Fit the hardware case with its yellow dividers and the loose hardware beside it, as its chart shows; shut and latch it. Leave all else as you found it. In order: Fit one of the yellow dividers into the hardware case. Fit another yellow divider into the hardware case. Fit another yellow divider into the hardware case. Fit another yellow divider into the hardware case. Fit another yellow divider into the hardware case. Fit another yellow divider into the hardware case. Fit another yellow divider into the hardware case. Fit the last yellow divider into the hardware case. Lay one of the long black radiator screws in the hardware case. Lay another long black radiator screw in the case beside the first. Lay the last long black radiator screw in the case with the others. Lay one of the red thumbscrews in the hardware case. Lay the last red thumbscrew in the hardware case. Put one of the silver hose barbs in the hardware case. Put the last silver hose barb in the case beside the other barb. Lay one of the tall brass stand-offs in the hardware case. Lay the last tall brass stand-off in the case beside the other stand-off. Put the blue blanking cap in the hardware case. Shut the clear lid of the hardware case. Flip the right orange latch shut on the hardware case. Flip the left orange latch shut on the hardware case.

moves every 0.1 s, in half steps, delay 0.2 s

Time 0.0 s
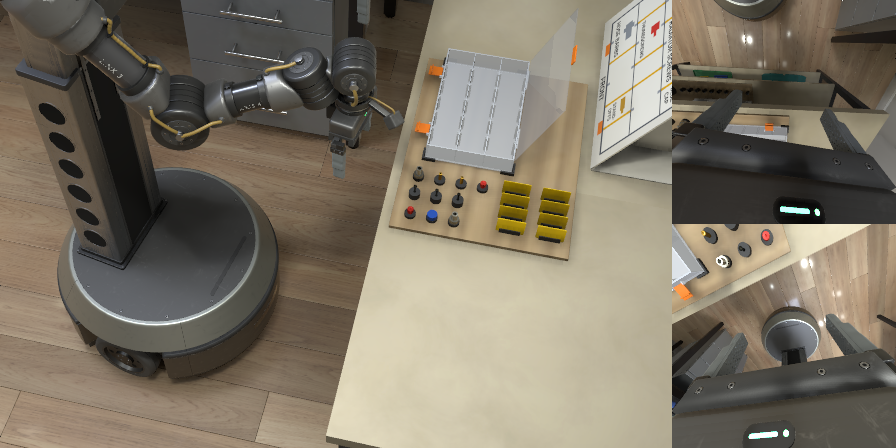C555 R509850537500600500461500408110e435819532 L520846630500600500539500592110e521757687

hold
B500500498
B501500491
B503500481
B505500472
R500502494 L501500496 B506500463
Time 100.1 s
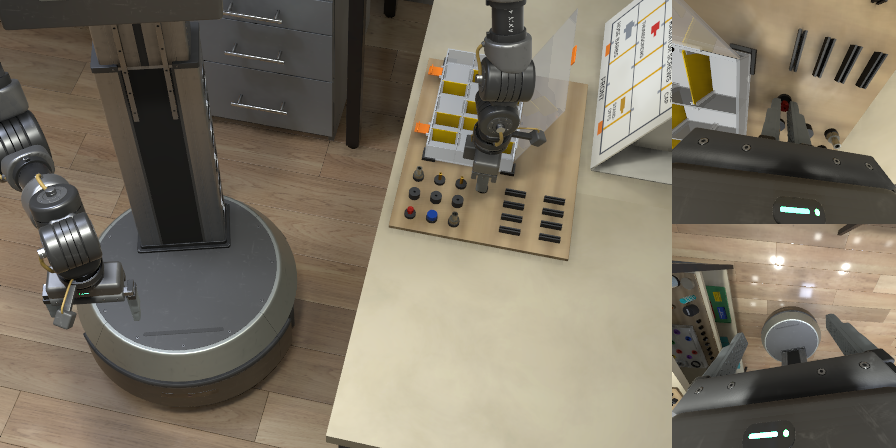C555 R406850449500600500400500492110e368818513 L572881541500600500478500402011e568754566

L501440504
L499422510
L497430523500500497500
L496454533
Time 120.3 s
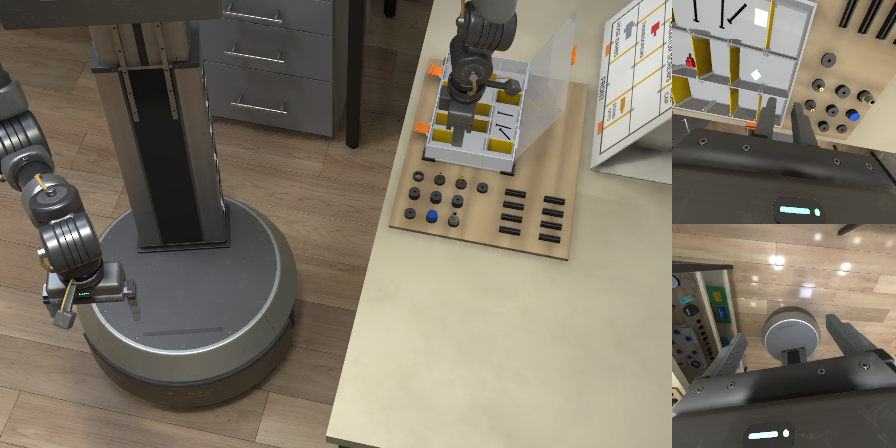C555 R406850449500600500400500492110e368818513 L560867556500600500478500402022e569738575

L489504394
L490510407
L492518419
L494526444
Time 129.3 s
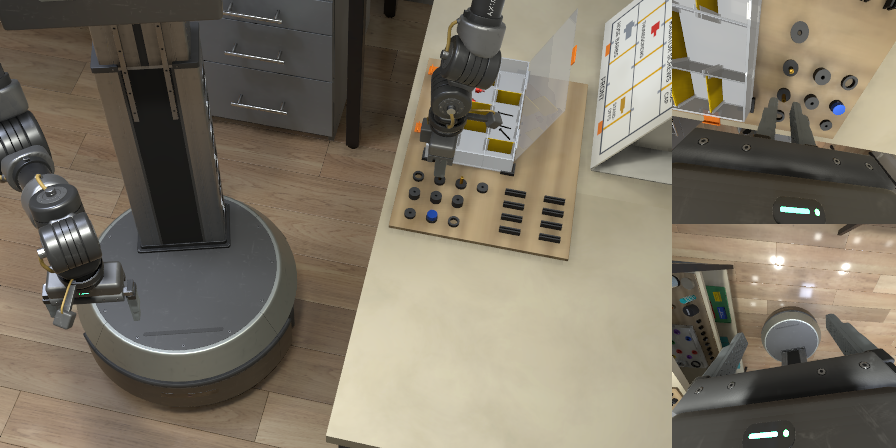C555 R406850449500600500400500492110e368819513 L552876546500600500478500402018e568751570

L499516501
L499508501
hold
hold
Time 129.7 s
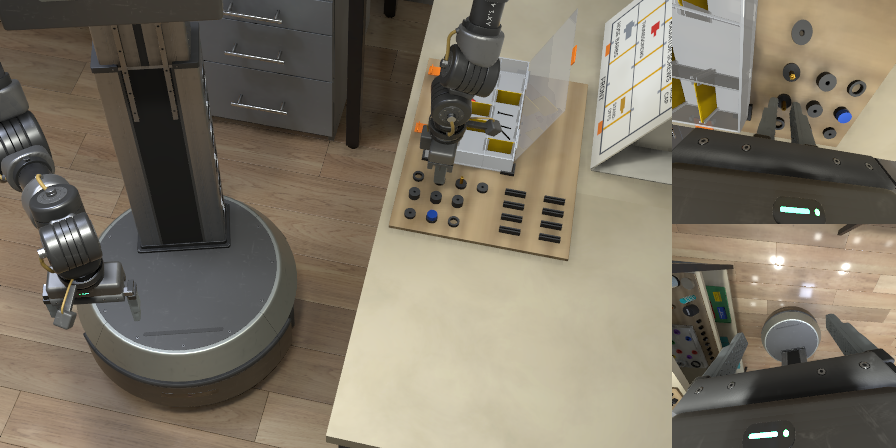C555 R406850449500600500400500492110e368819513 L552880546500600500478500402018e568754570

L499500499500500500482
hold
hold
hold
hold
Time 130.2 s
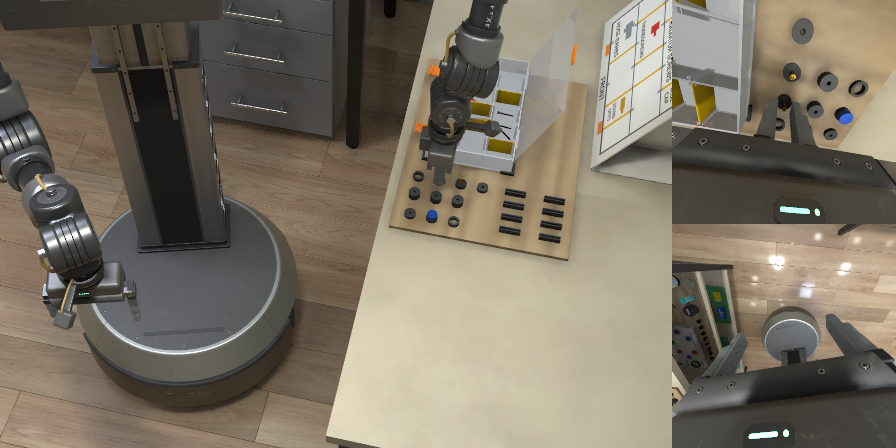C555 R406850449500600500400500492110e368819513 L552881546500600500478500402018e568755569

hold
hold
hold
hold
hold
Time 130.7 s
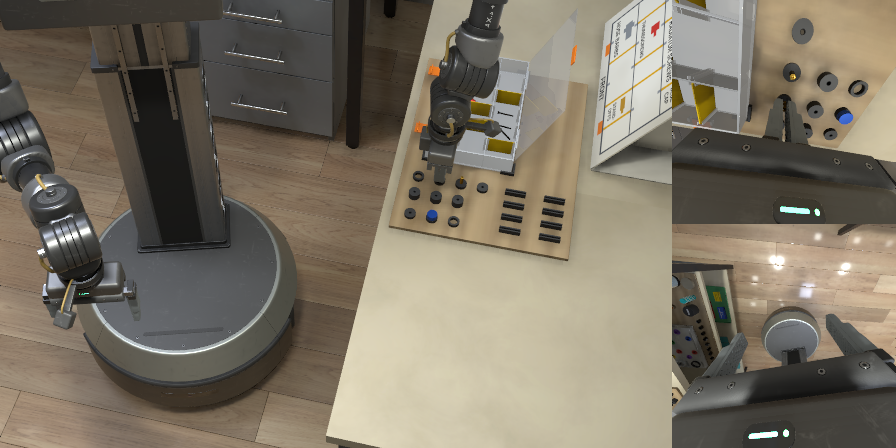C555 R406850449500600500400500492110e368819513 L552881546500600500478500402005e568755569

L500486500
L500470503
L502448510
L499434518
L502440527499500499500
L502456538499500496500
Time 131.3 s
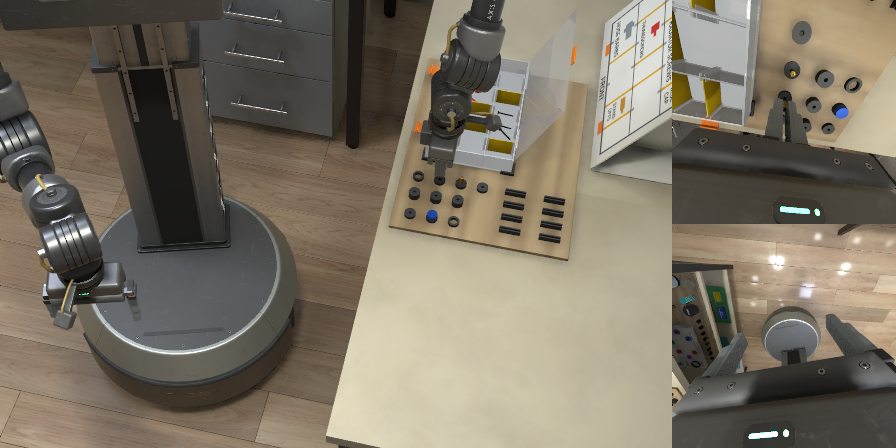C555 R406850449500600500400500492110e368818513 L552874547501600500478500402005e569746572

L508474558497500486500
L512482573495500476500
L514492583494500472500
L511498583493500473500
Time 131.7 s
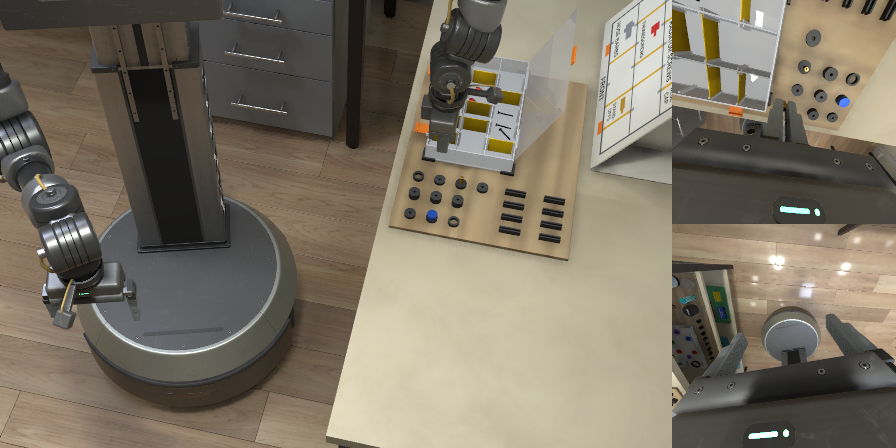C555 R406850449500600500400500492110e368819513 L553865556507600498478500402005e569738576

L509502568495500479500
L506506551497500486500
L505518538
L503528531
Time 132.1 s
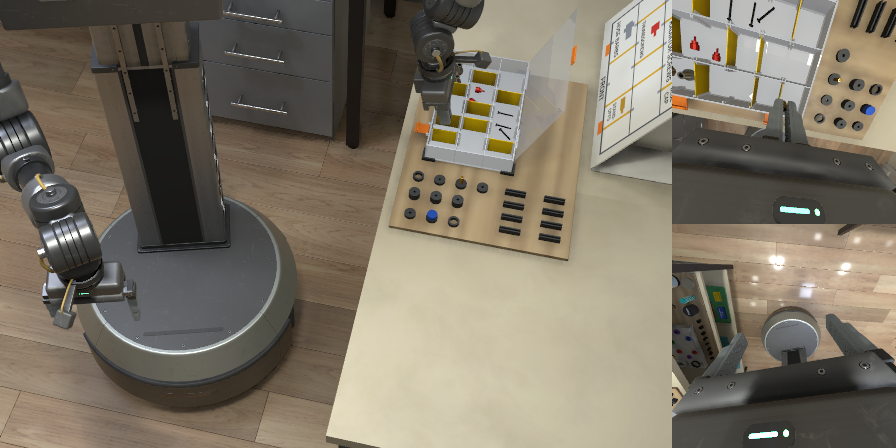C555 R406850449500600500400500492110e368818513 L555865571523597495478500402005e569739577

L500538517
L499544507
L499548501
L500544500
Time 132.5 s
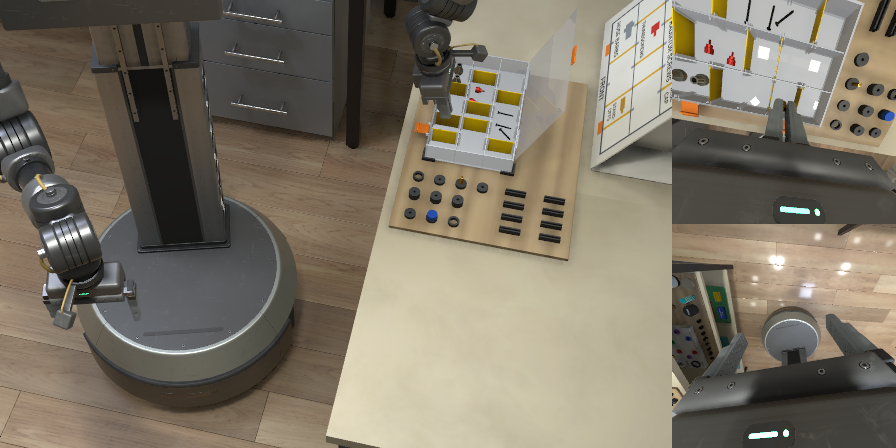C555 R406850449500600500400500492110e368819513 L556871576525597494478500402005e568746577

L500534500
L499522499
hold
hold
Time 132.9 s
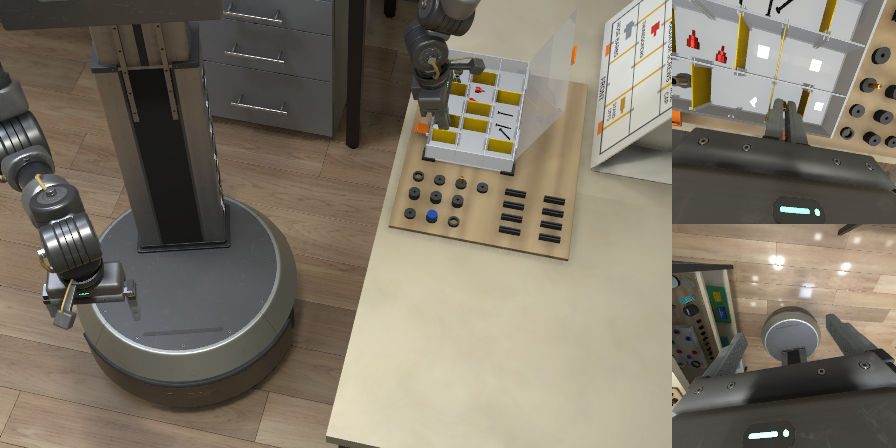C555 R406850449500600500400500492110e368819513 L556879576525597494478500402005e568752576

L500500500
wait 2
L500500500500500500510
L500500500500500500504
hold
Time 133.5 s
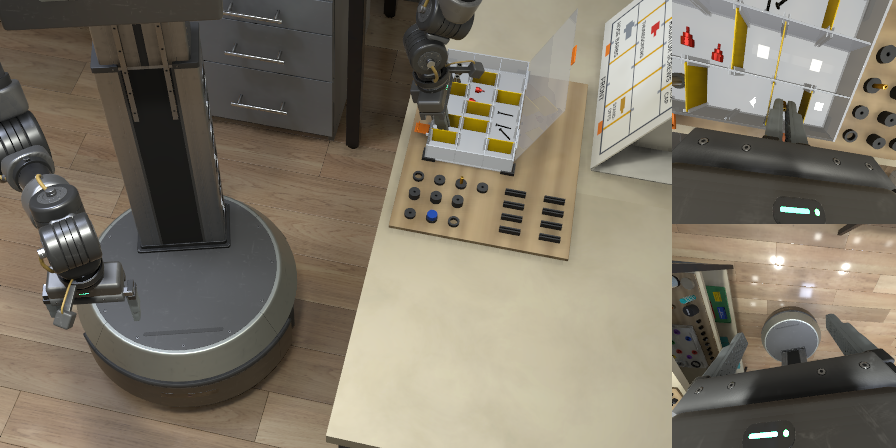C555 R406850449500600500400500492110e368819513 L556880576525597494478500402005e567754576

hold
L499490501
L499476501
L500460497
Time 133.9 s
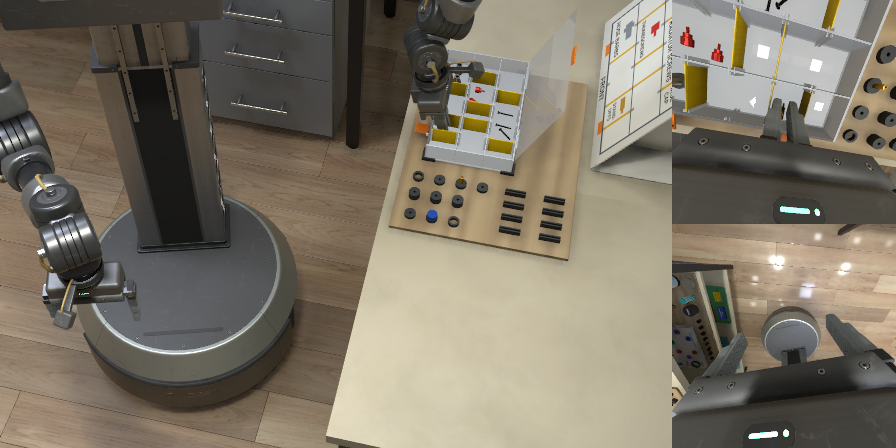C555 R406850449500600500400500492110e368819513 L556880576525597494478500402009e568753576

L501450493
L504450479500500503503
L507462462502500507500
L512478436503500514507
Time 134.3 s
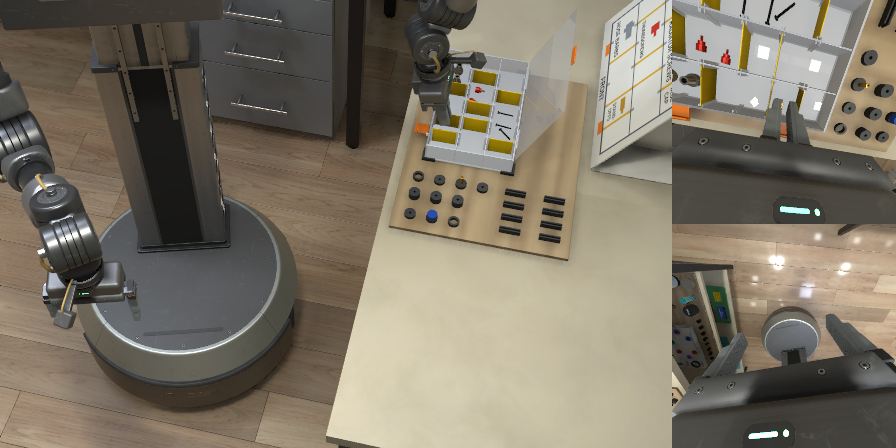C555 R406850449500600500400500492110e368818513 L556871575524597495478500402009e569744577

L516490412505500521500
L520496402506500525504
L516502406507500527500
L513508421506500523500
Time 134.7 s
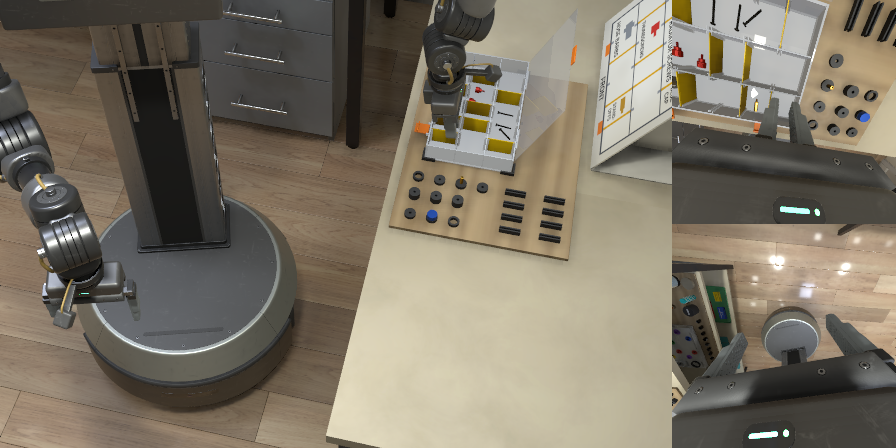C555 R406850449500600500400500492110e368819513 L559868559512599497478499402020e569739575

L510514438504500515500
L509520456
L505528472
L503526486500500500500
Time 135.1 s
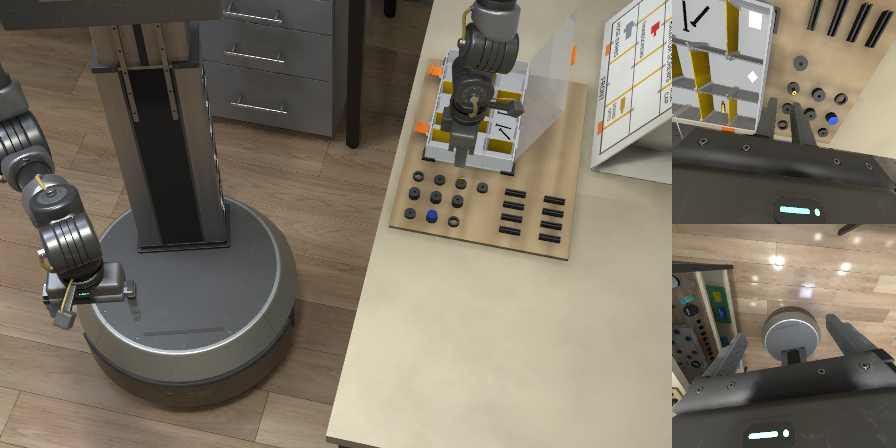C555 R406850449500600500400500492110e368819513 L561870546500600500478500402020e569744572

L501514493
hold
hold
hold
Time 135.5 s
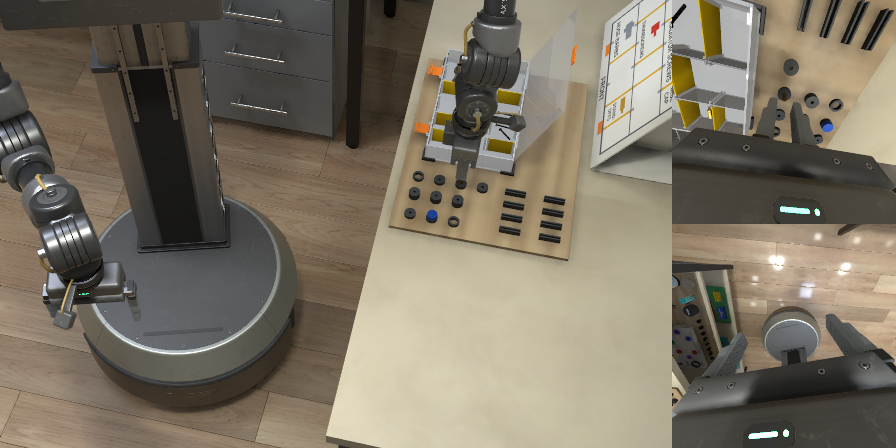C555 R406850449500600500400500492110e368819513 L562874544500600500478500402020e569748571

L500506500
L501514501
L501526501
L501530501
L500526500
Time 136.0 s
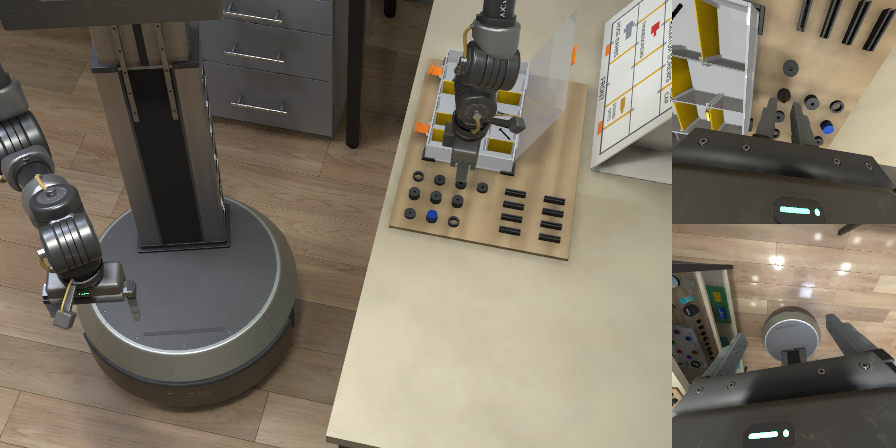C555 R406850449500600500400500492110e368819513 L562876544500600500478500402020e568749571

L500516500
L499508499
hold
hold
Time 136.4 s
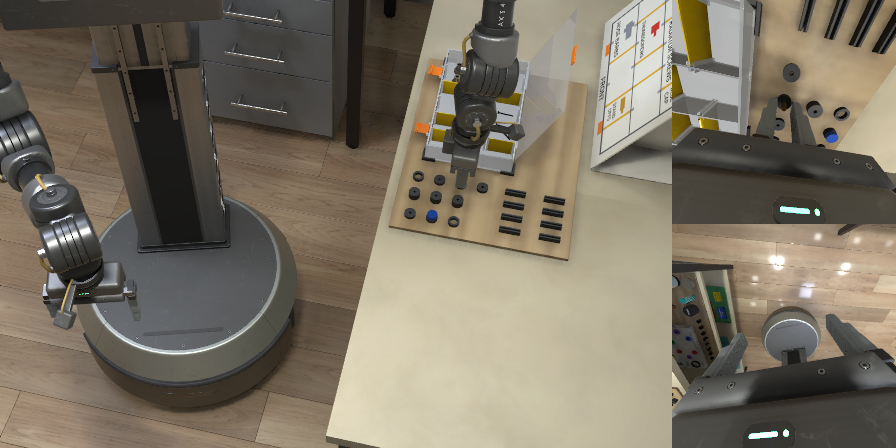C555 R406850449500600500400500492110e368819513 L562880544500600500478500402020e568754570

L500500500500500500480
hold
hold
L499498501
hold
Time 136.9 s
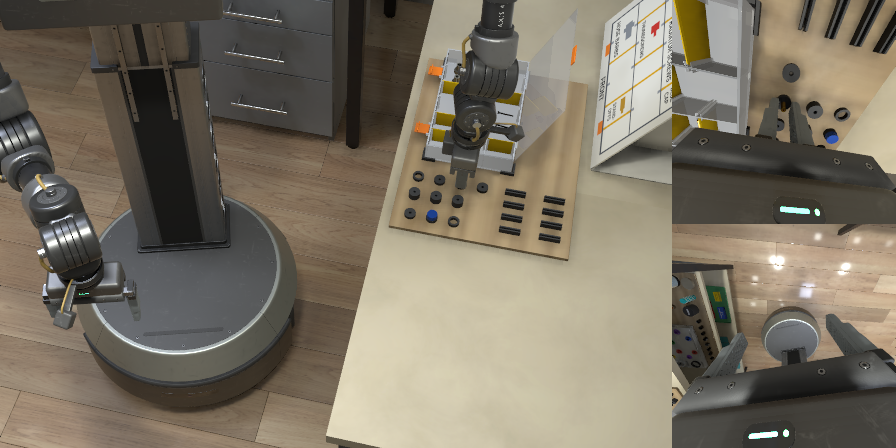C555 R406850449500600500400500492110e368819513 L562881544500600500478500402006e568754569

hold
hold
L500500500
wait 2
L500484500
L500466503
L499442513
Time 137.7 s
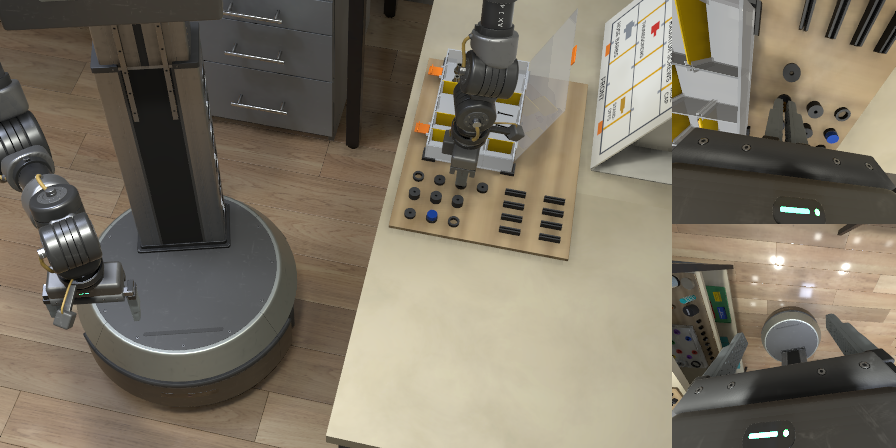C555 R406850449500600500400500492110e368819513 L562880544500600500478500402005e568754570

L495430526
L493438538497500494500
L495458551496500487500
L493480574495500479500
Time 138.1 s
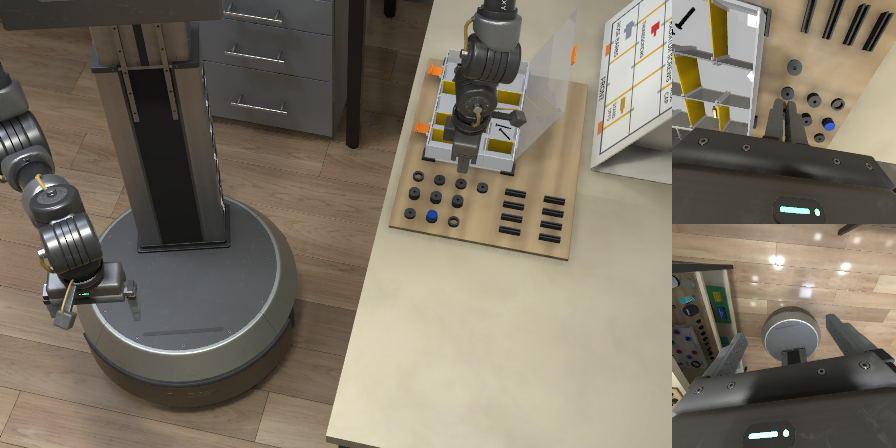C555 R406850449500600500400500492110e368818513 L562869547501600500478500402005e569741574

L491490592494500472500
L493498588494500472500
L495502571494500475500
L495512557
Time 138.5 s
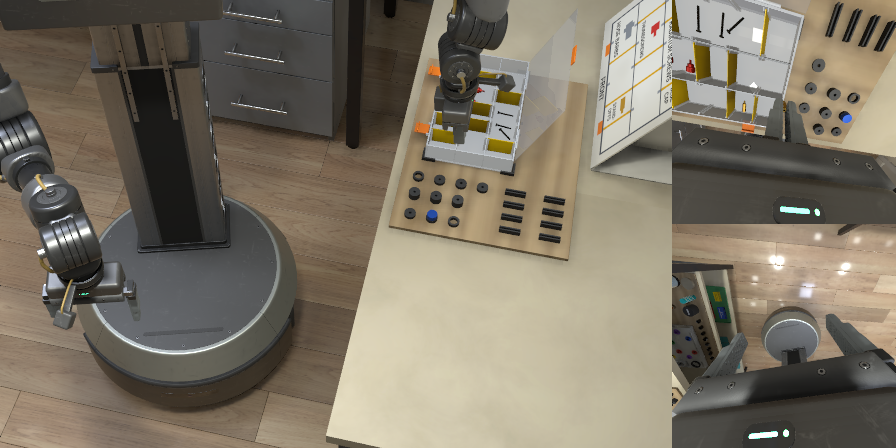C555 R406850449500600500400500492110e368819513 L560865562516599496478500402005e569736576

L495520548498500493500
L496534530
L497546514
L499552504
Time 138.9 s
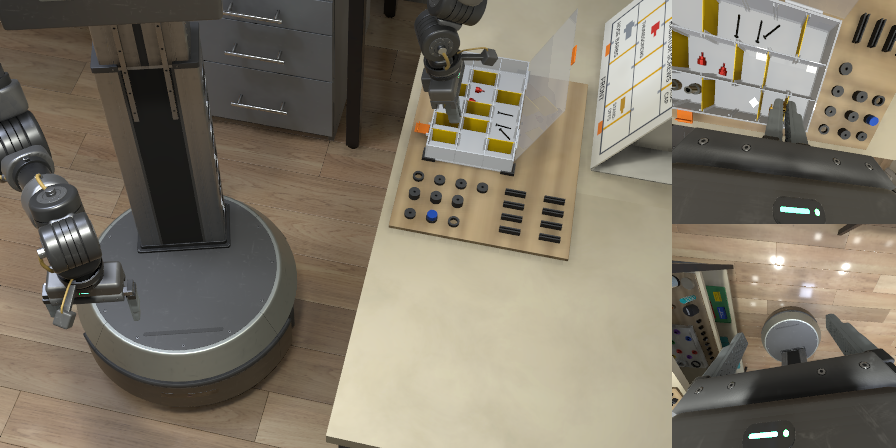C555 R406850449500600500400500492110e368818513 L559867572525597494478500402005e569739577

L500550500
L499538499
L499526499
hold
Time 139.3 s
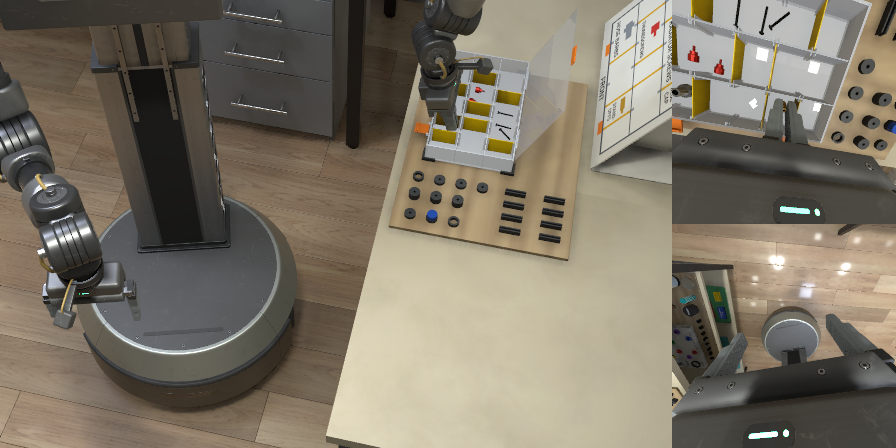C555 R406850449500600500400500492110e368819513 L559877574525597494478500402005e568749576

hold
hold
L500500500500500500510
L500500500500500500504
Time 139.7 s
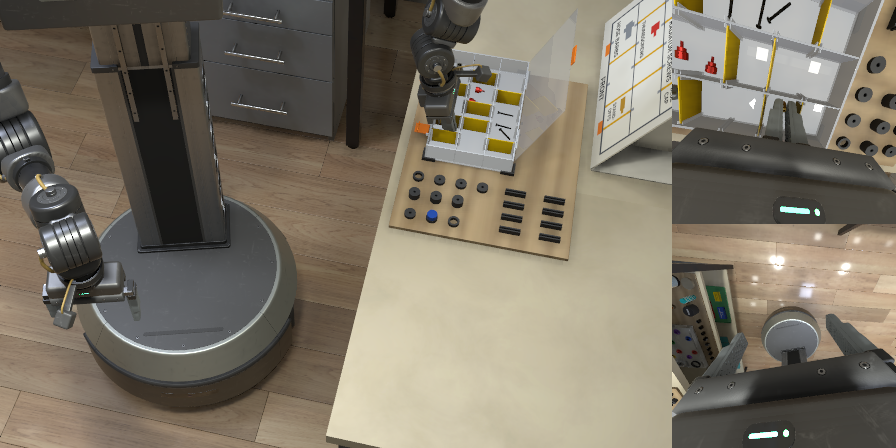C555 R406850449500600500400500492110e368819513 L559880574525597494478500402005e568753576

hold
hold
L500496500
L500484500
L500468500
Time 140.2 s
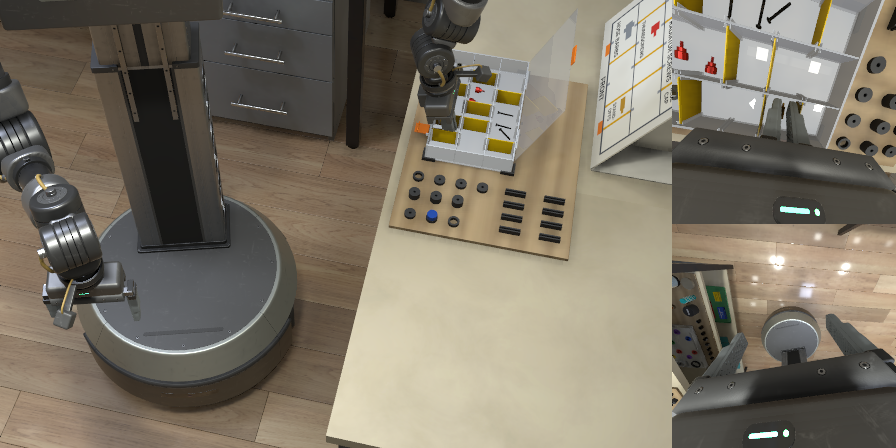C555 R406850449500600500400500492110e368819513 L559880574525597494478500402009e568753576

L499454496
L496448490
L494456477499498501500
L492472468500494503505
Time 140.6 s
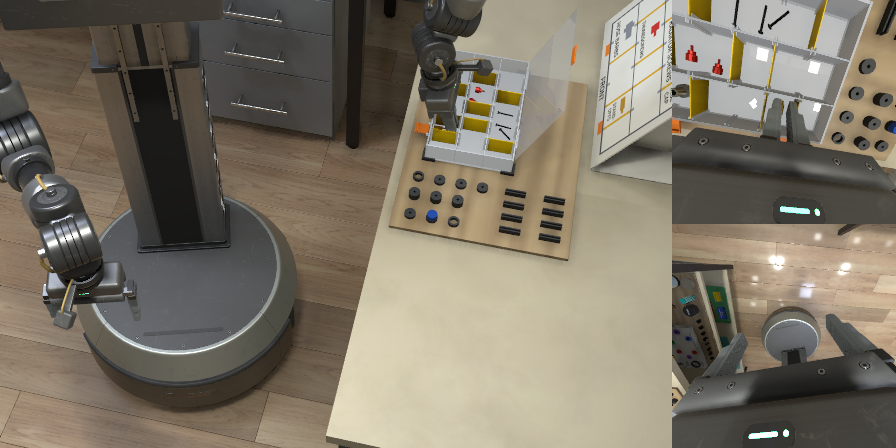C555 R406850449500600500400500492110e368818513 L559873573525597494478500402009e569745576

L491486461500482506500
L487492454499472510504
L485496444497466511500
L484496431499464513504
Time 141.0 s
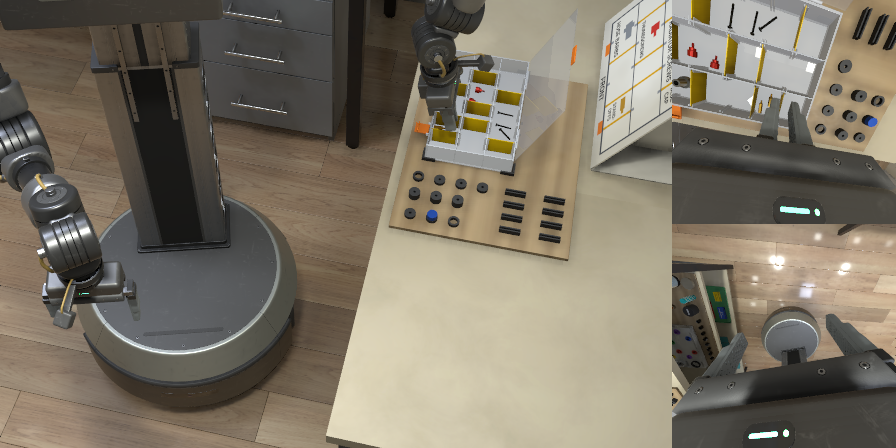C555 R406850449500600500400500492110e368819513 L557868567523597496486499401018e569741576

L479498421499462513500
L479498415499460513505
L476500413497460514500
L479500413497462514504
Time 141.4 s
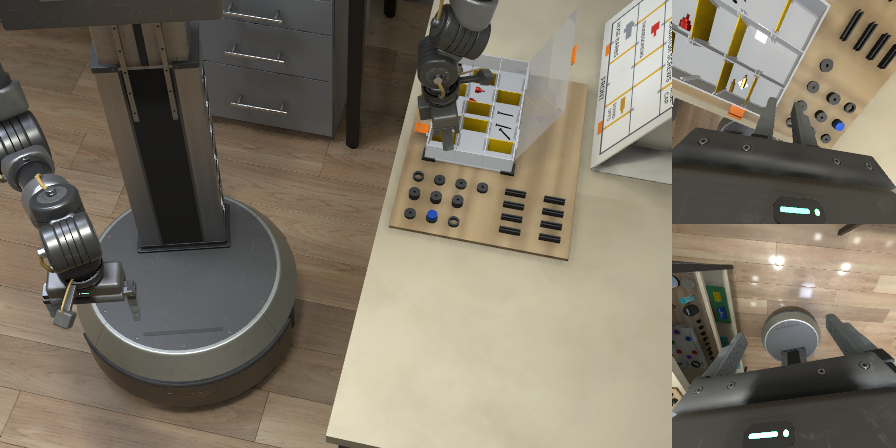C555 R406850449500600500400500492110e368819513 L554867555516599499508497400022e569742574

L479502421499462513500
L482502432499462513503
L487502451497464511500e498516479
L488504463499470510500
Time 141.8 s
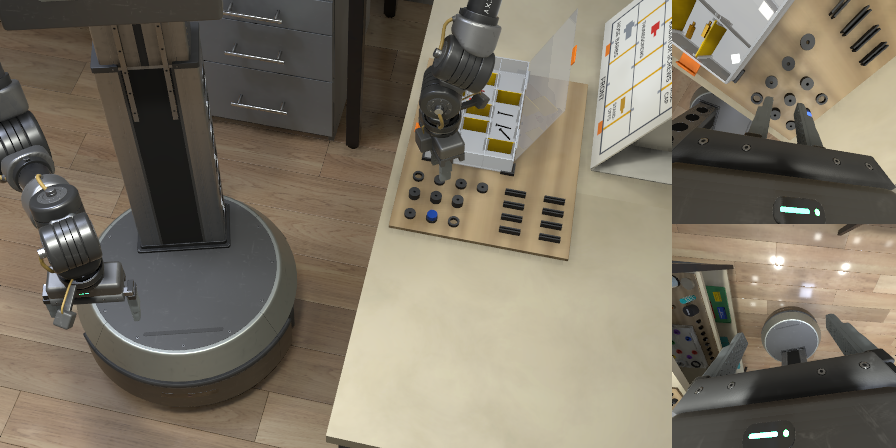C555 R406850449500600500400500492110e368819513 L550867536506600501538498407034e568750568

L490510462499482507500
L490520462
L494526466
L494528477
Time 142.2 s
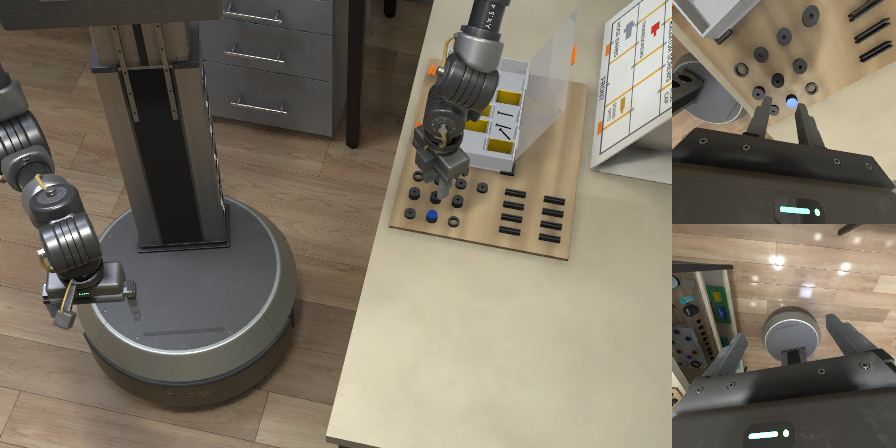C555 R406850449500600500400500492110e368819513 L547869528500600500553500415034e568755564

L497520489
hold
hold
hold
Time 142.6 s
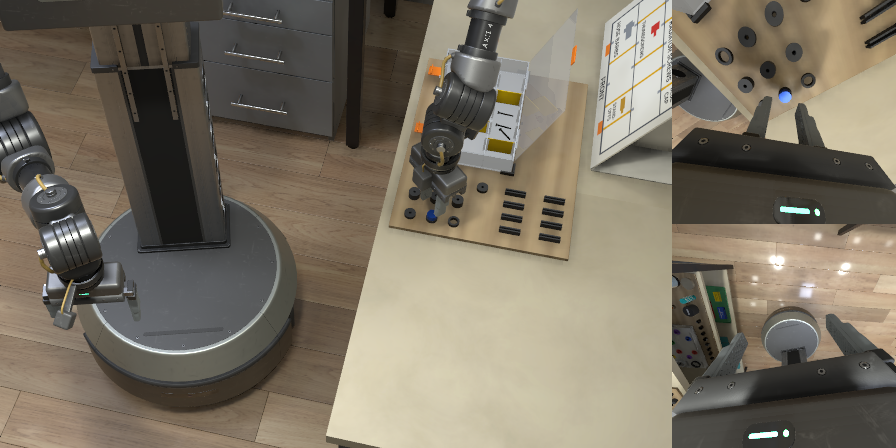C555 R406850449500600500400500492110e368819513 L547874524500600500553500415034e567759561

hold
L500508500
L500518500
L499530499
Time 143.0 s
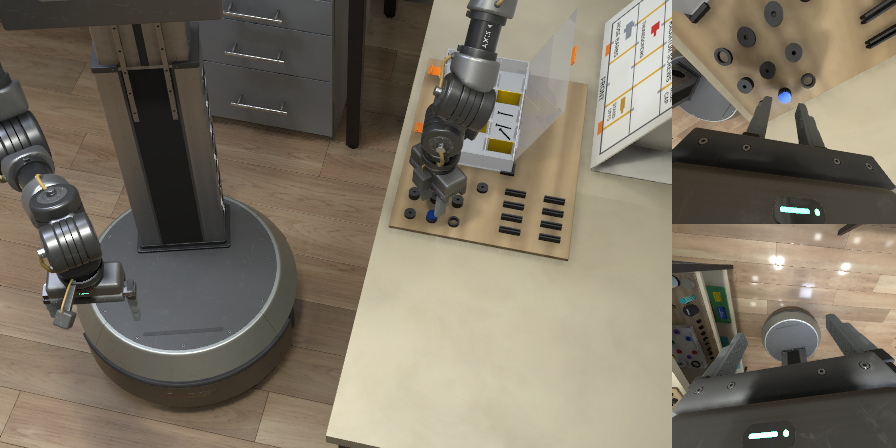C555 R406850449500600500400500492110e368819513 L547874524500600500553500415034e567759561

L500534500
L500530500
L500520500
hold
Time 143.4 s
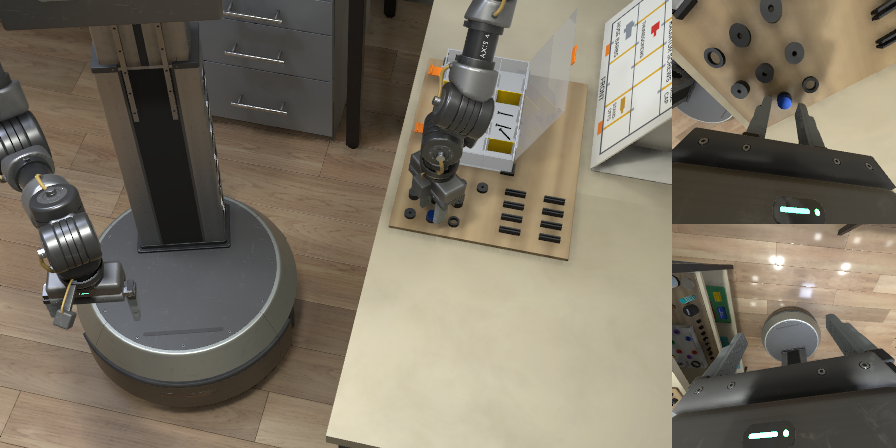C555 R406850449500600500400500492110e368819513 L547880524500600500553500415034e565763560

hold
hold
L500500500500500500466
hold
hold
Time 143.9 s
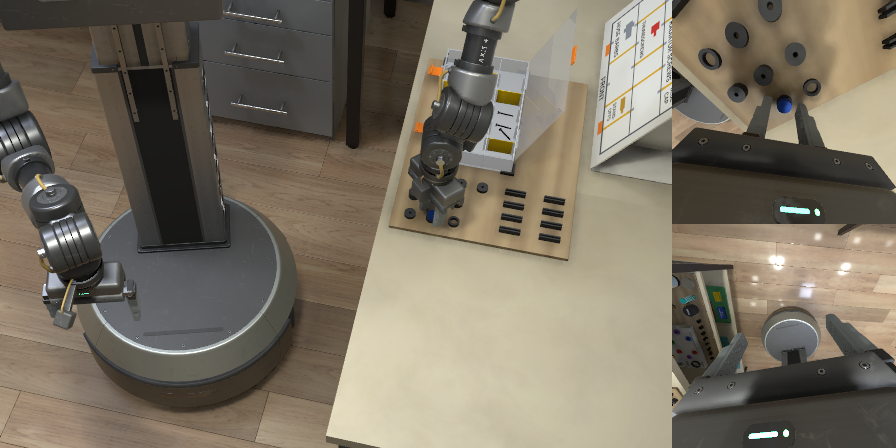C555 R406850449500600500400500492110e368819513 L547881523500600500553500415033e565764560

hold
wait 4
L500484500
L501466501
L509442508
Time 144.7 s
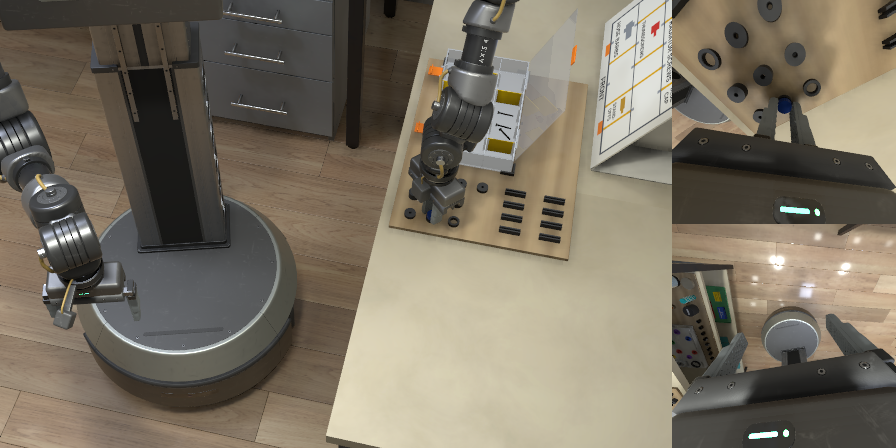C555 R406850449500600500400500492110e368819513 L547881523500600500553500415018e565764560

L516432518
L522442524500496500500
L523464525500492500500
L524480527499480499500
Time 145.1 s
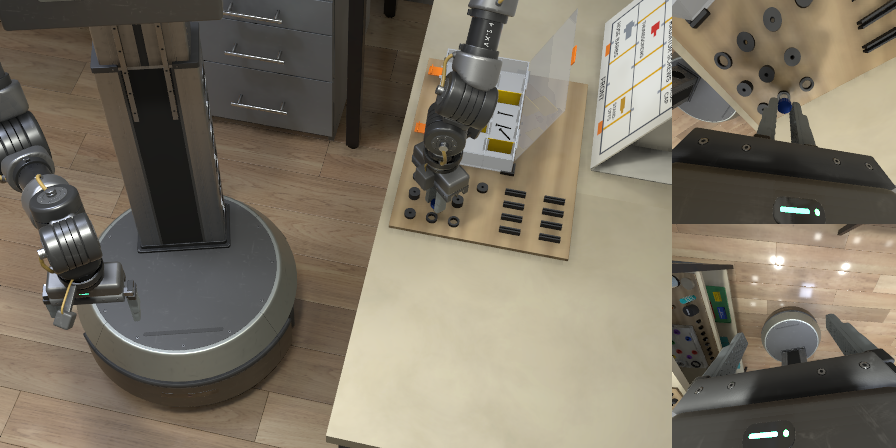C555 R406850449500600500400500492110e368819513 L549870525500600500553500415018e568754565

L527486529499472499500
L537490539499464499500
L547494549500462497500
L557498559500460497500
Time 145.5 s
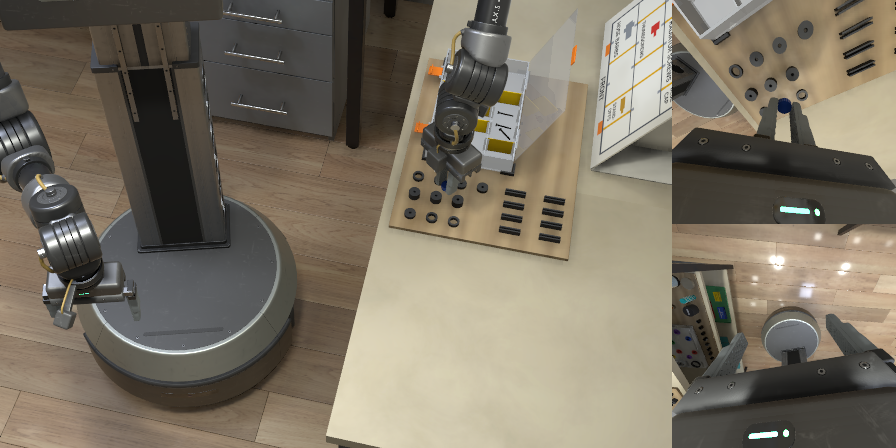C555 R406850449500600500400500492110e368819513 L553866530501600499563499422018e569749568

L560498561499460499500
L562498563497460497500
L559500560497460497500
L550500552499460499500
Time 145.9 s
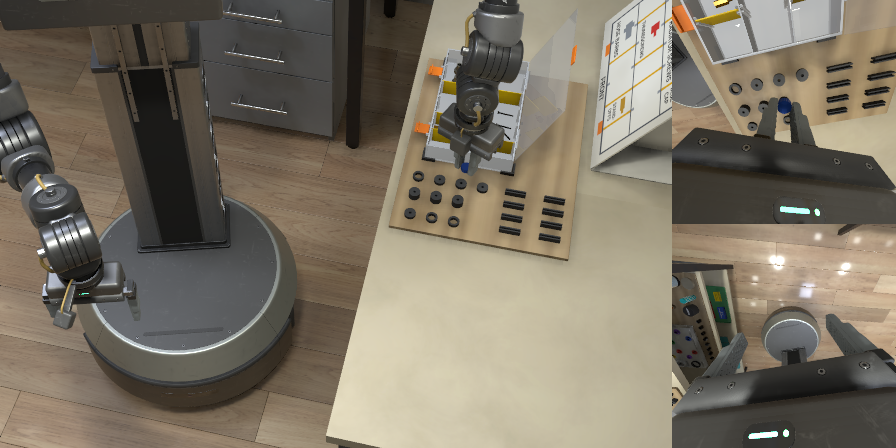C555 R406850449500600500400500492110e368819513 L565865543502600499584497445018e569740574

L543500542499462499500
L529502531499468499500
L523504522499474499500
L524510527
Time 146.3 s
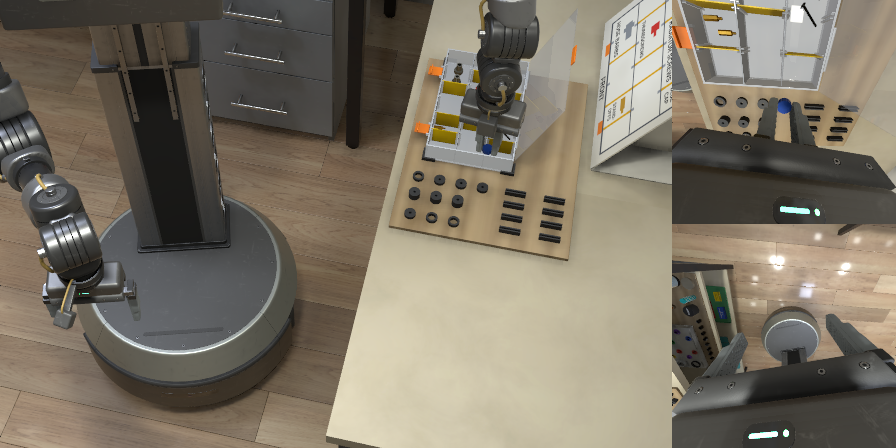C555 R406850449500600500400500492110e368819513 L574866552504600499594496467018e569738575

L530518532
L523532525
L510542513
L501550501
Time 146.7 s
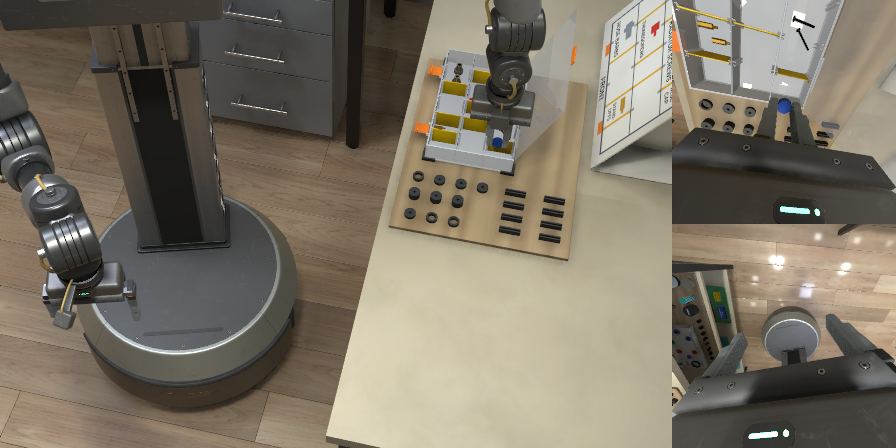C555 R406850449500600500400500492110e368819513 L580868558504600499597495478018e569739575

L500548500
L499538499
L499524501
L499512501
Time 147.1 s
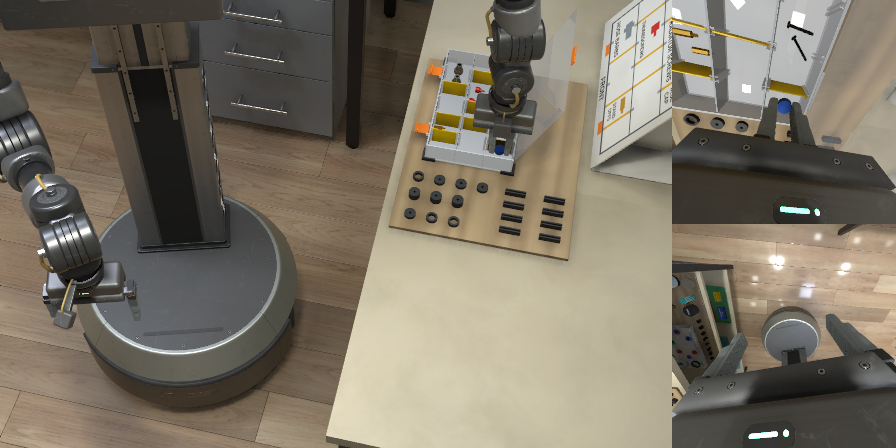C555 R406850449500600500400500492110e368819513 L581878558504600499597496478018e568748573

hold
hold
hold
hold
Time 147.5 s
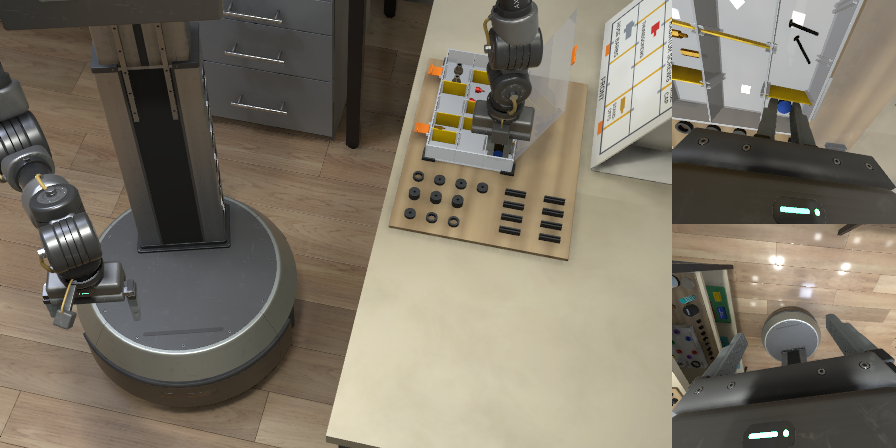C555 R406850449500600500400500492110e368819513 L581880559505600499597495478018e568750573

L500500500500498500510
L500500500500498500505
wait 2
L500496500
L500484500
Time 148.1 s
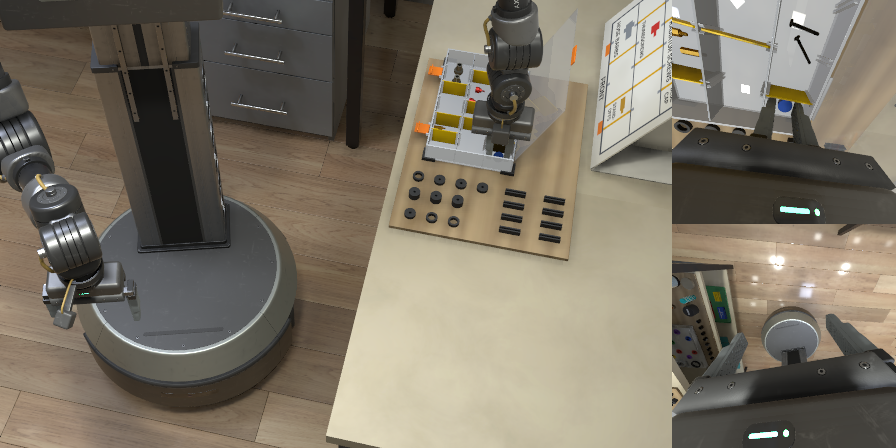C555 R406850449500600500400500492110e368819513 L581880559505600499598495479023e568750573

L500464500
L501434504
L507408510
L520394522500500497500
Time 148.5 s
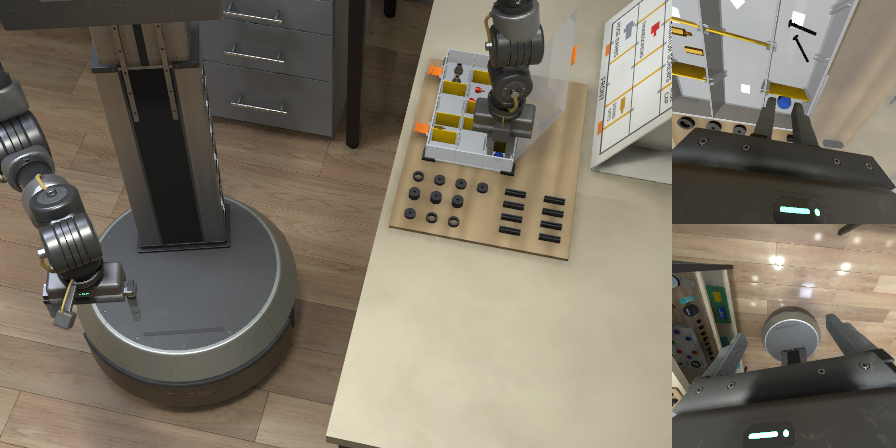C555 R406850449500600500400500492110e368819513 L581876558505600499598495479023e569743574

L532394534500500494500e491402535
L540398545498500493500e485404538
L545400549497500494500e479406538
L546400550499500496500
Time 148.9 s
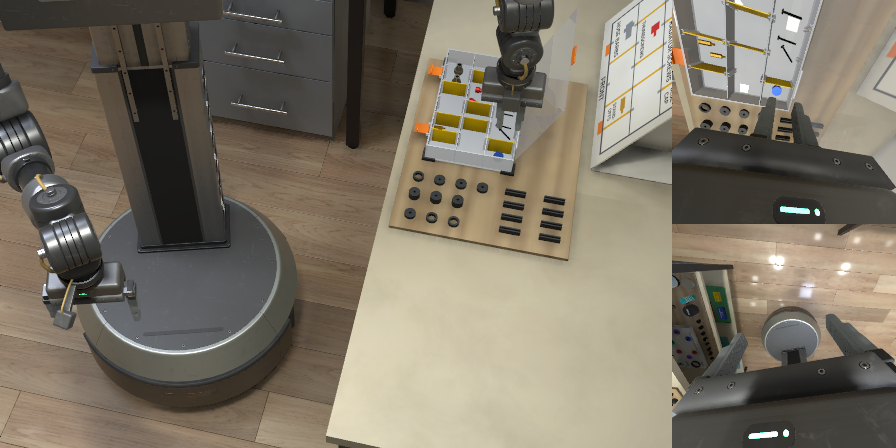C555 R406850449500600500400500492110e368819513 L586855563508600499597492479023e567724581

L547400549499500496500
L550402549498500493500
L553412546497500492500
L558436537
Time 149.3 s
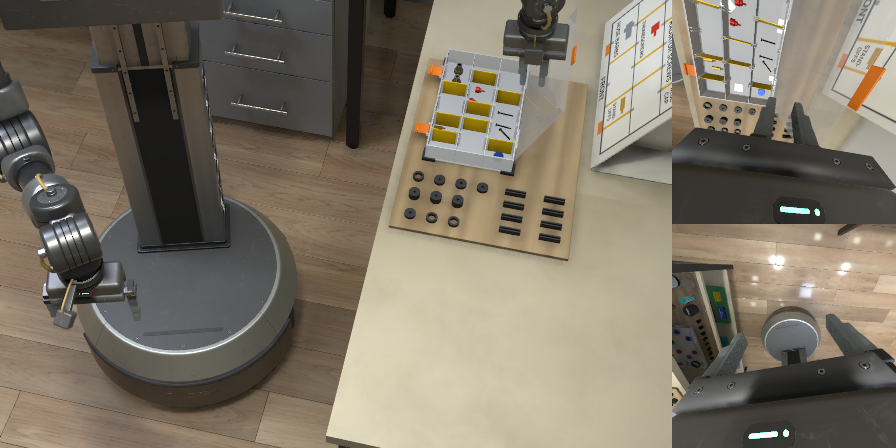C555 R406850449500600500400500492110e368818513 L595835573511599497597488479023e562707587

L558466523500500497500
L551496511
L537514502
L518514498
